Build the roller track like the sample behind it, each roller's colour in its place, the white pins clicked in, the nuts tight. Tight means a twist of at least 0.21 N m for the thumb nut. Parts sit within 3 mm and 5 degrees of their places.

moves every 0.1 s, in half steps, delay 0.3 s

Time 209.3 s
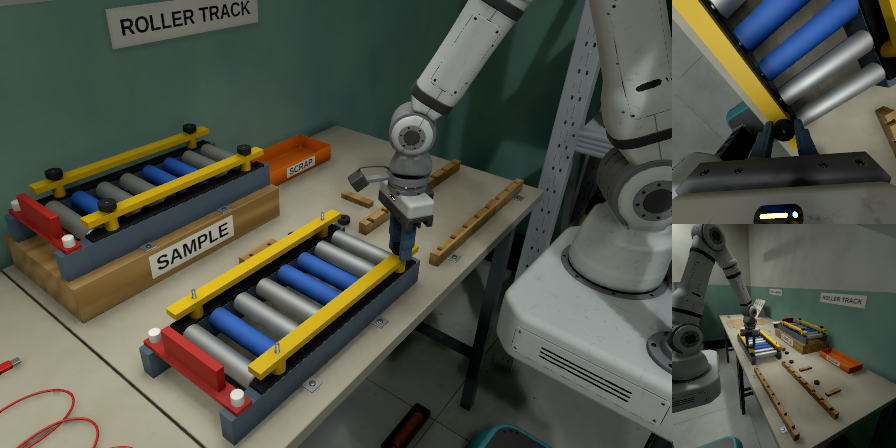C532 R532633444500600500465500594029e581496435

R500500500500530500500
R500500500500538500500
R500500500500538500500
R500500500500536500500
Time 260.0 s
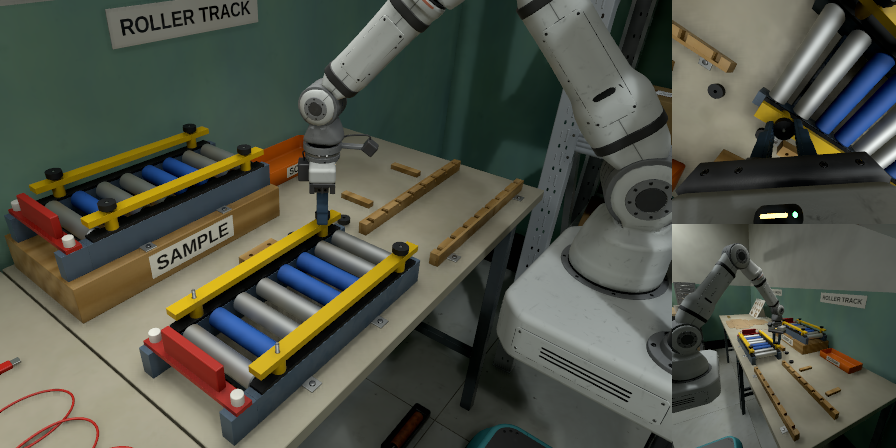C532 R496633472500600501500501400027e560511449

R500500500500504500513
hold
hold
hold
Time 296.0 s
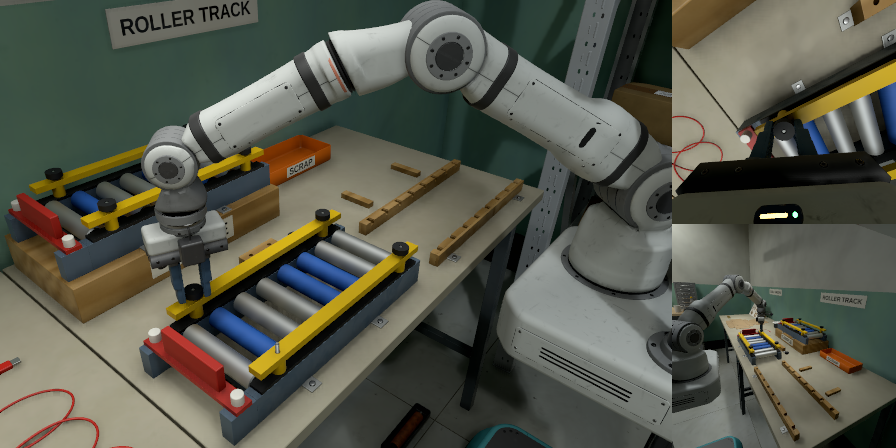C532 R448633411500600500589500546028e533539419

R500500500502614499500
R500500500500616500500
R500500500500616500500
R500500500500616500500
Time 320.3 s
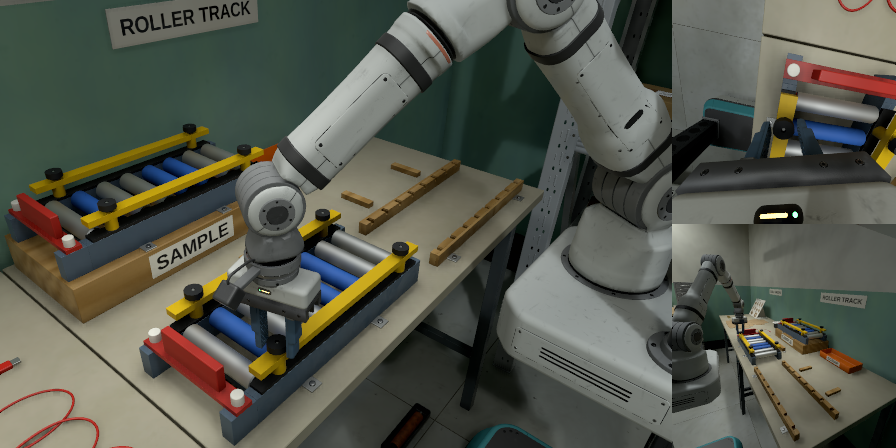C532 R483632383500600500404500529037e553517406

R500500500500384500500
R500500500500384500500
R500498500500384500500
R500500500499384498500
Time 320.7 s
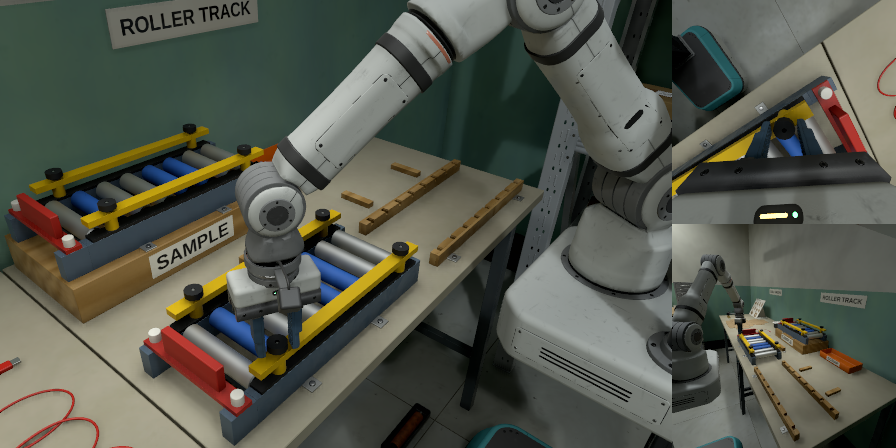C532 R483632383500600501413500451037e553517406

R500500500499390498500
R500500500498428501500
R500498500498470501500
hold
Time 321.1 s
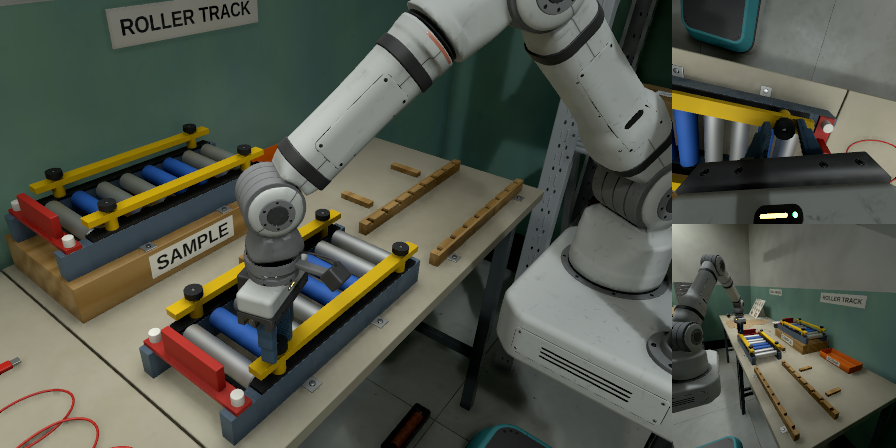C532 R483632383500600501476501403037e553517406

hold
hold
R503500501500516500483
R500500500500536500500
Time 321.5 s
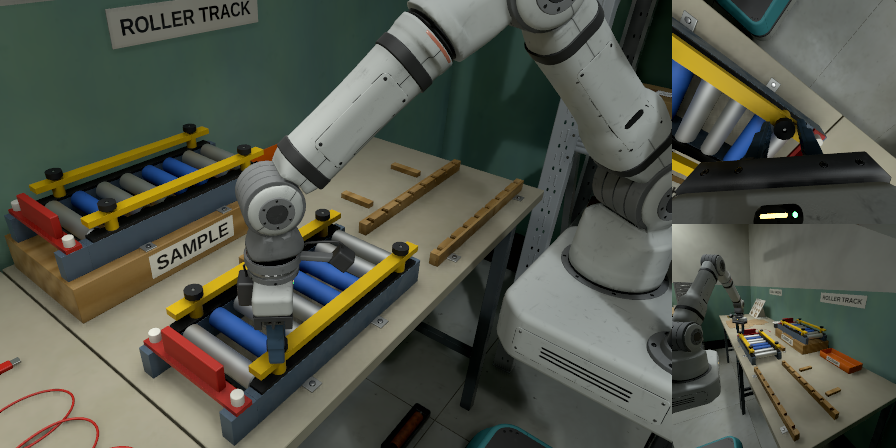C532 R483632383500600500508500400037e553517406

R500500500500568500500
R500500500502596499500
R500500500502612499500
R500500500500614500500
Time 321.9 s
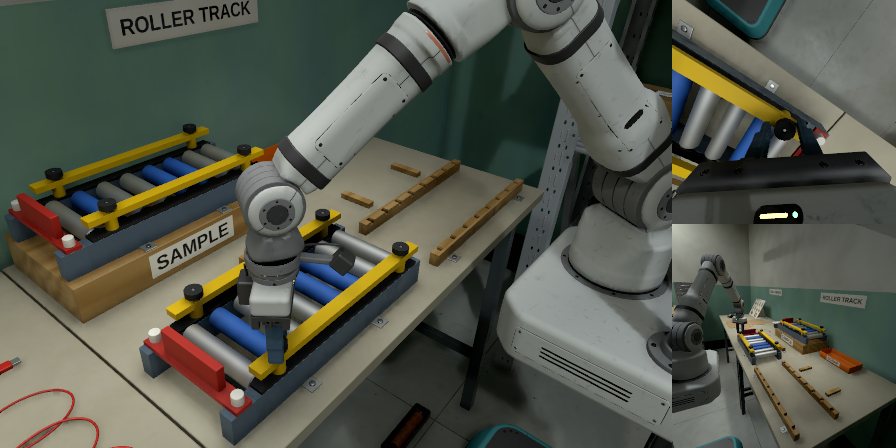C532 R483632383500600500496500400037e553517406

R501500502500616500500
R501500502502616499500
R501500502502616499492
R501500502502616499500
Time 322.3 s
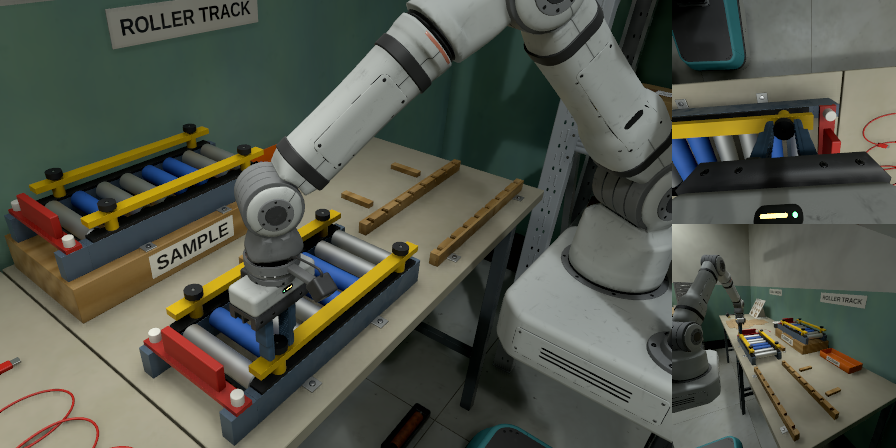C532 R483632383500600500432500427027e553517406

R501500502502616499500
R501500502502616499500
R501500502502616499500
R501500502502610499500
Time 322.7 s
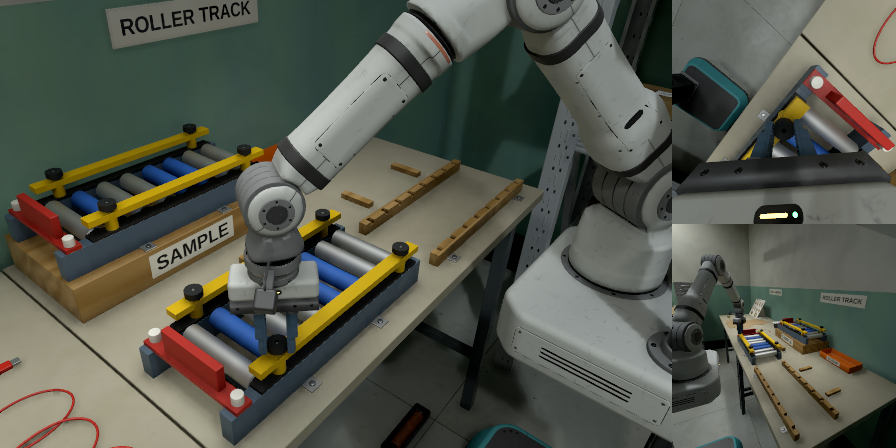C532 R483632383500600500400500499027e553517406

R501500502502586499500
R501500502502558499500
R501500502501542497500
R501500502501538497500
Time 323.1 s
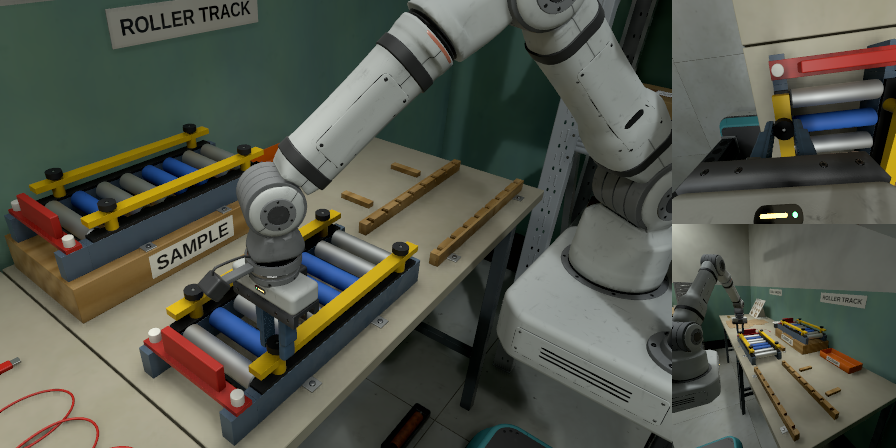C532 R483632383499600500429499570027e553517406

R501500502501538497500
R501500502499544498500
R501500502499568498500
R501500502501596497500
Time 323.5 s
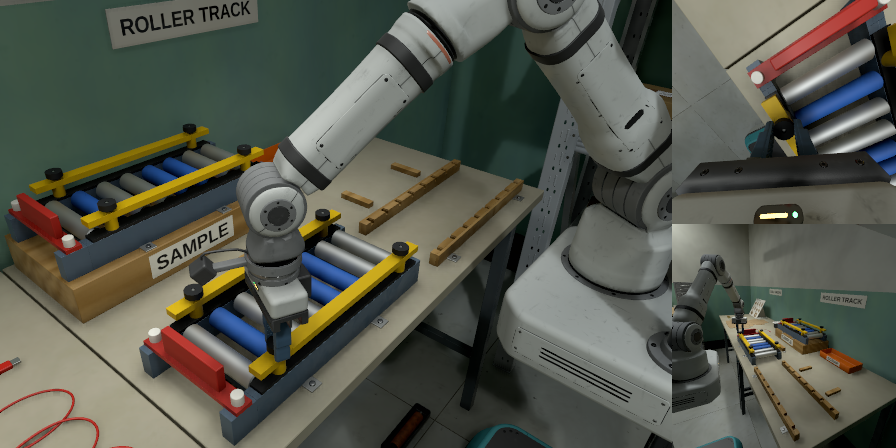C532 R483632383499600500458499591027e553517406

R501500502501612497500
R501500502500616500500
R501500502500616500500
R501502502499616498500
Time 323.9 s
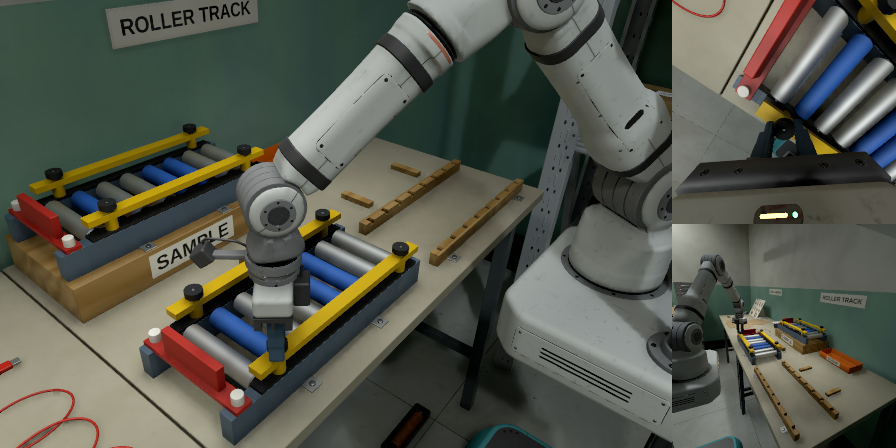C532 R483632383499600500503500600027e553517406

R501502502500616500500
R501502502500616500500
R501502502500616500500
R501502502500616500500
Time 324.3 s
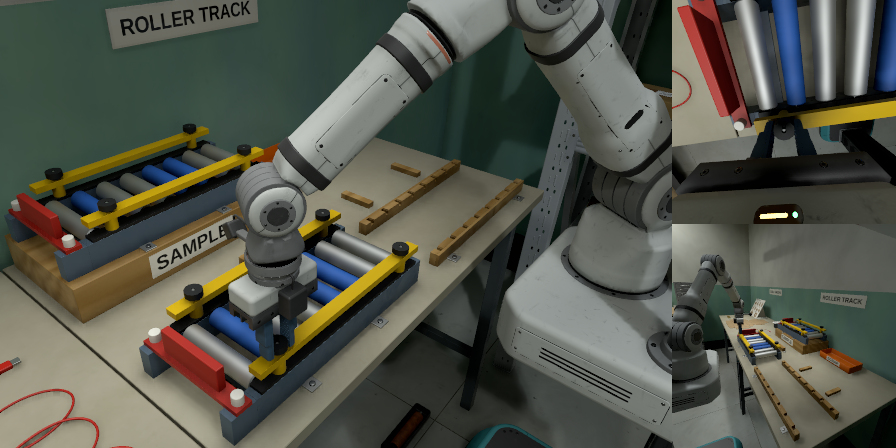C532 R483632383500600500574500567027e553517406

R501502502500616500500
R501502502500616500500
R501502502500616500500
R501502502500608500500
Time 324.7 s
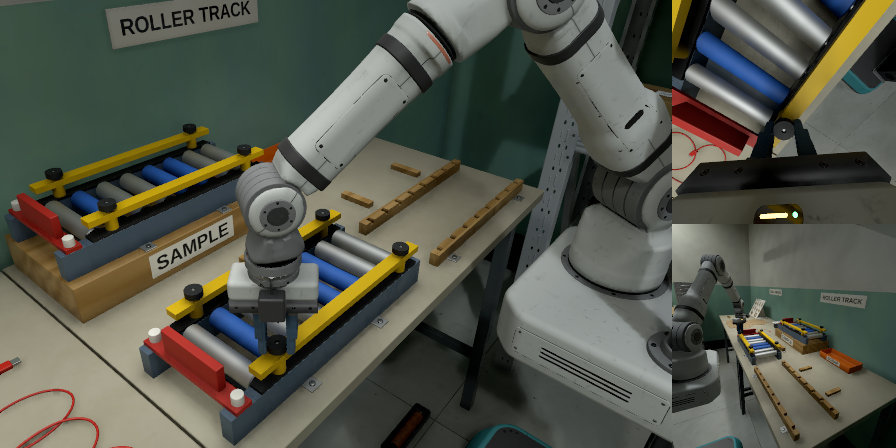C532 R483632383500600500600501493027e553517406

R501502502500572500500
hold
hold
hold
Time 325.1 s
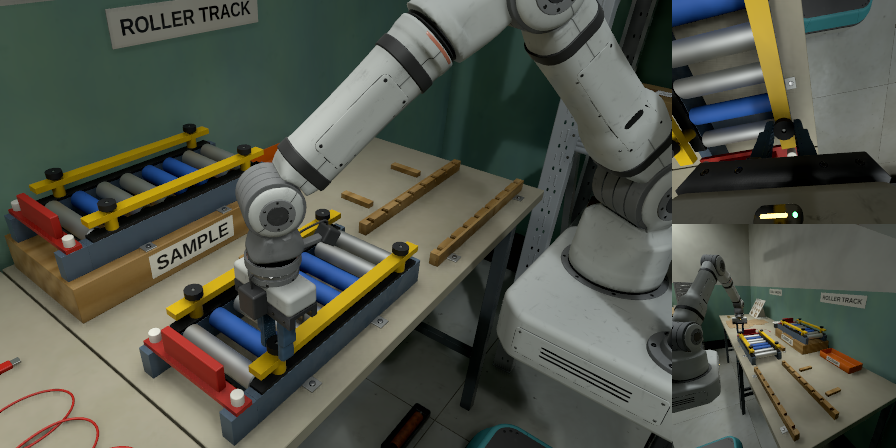C532 R483632383500600500565500424027e553517406

R500500500500500500500
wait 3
R501500502500488500510
R501500502500470500500
R501500502500436500500
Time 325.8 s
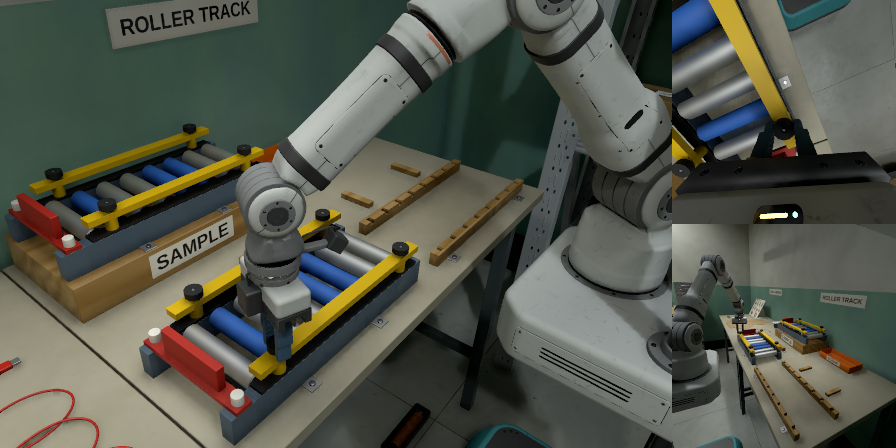C532 R483632383500600500554500416027e553517406

R500500500500406500500
R500500500500388500500
R500500500500384500500
R500500500500384500500
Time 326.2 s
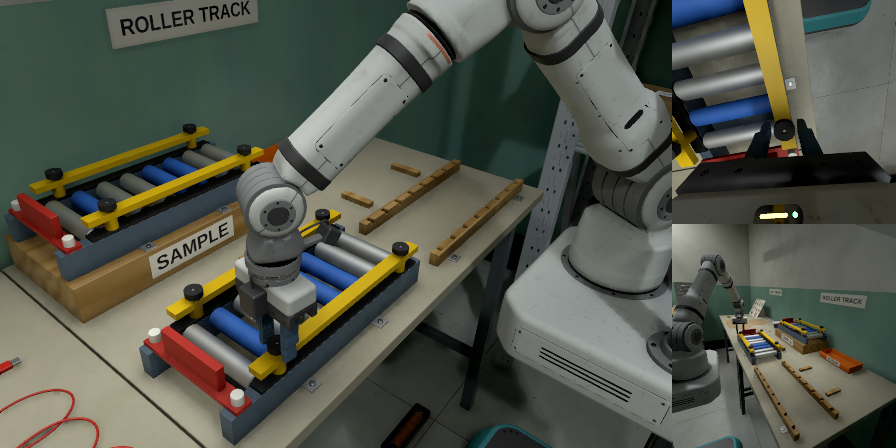C532 R483632383500600500577501436037e553517406

R500500500500384500500
R500500500499384498500
R500500500499384498500
R500500500500384500500
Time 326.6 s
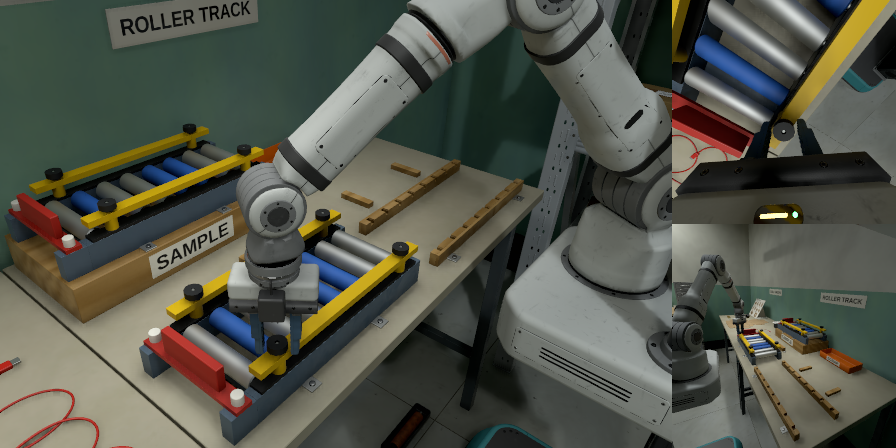C532 R483632383499600501599500511037e553517406

R500500500500384500500
R500498500500384500500
R500498500500384500500
R500500500498384501500
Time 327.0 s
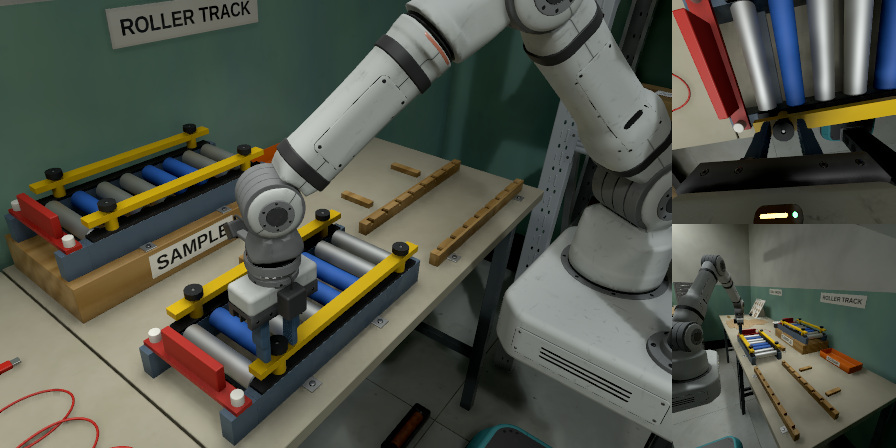C532 R483632383500600500561500579037e553518406

R500500500500384500500
R500500500500384500500
R500500500500384500500
R500500500500384500500
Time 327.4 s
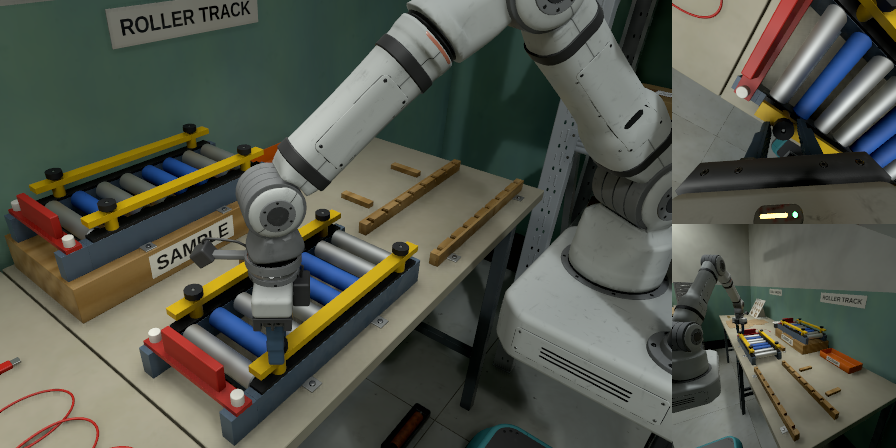C532 R483632383500600500485500599037e553517406

R500500500500384500500
R500500500500384500500
R502500499500384500500
R501498502500384500500
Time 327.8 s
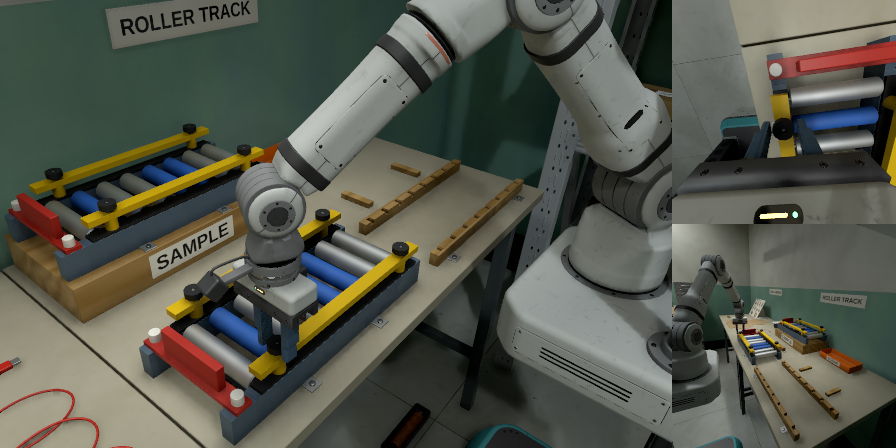C532 R483632383500600500418499557037e553517406

R500498500500384500500
R500500500500384500500
R500500500500384500500
R500500500500384500500
